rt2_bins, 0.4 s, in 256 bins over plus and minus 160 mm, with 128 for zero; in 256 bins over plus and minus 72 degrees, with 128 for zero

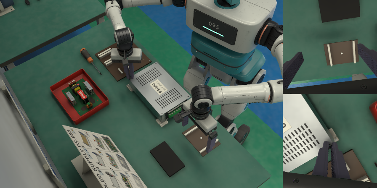R 415 -252 89, -1 0 -100, 57 -82 0, 8. L 519 191 168, 0 0 -100, -26 -97 0, 128. Base. Camera 1035 475 1267, -40 -43 -81, -65 75 -8

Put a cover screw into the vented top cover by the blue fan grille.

0 124 129 128 128 128 128 254 128 128 128 128 128 128 0 128 128 128
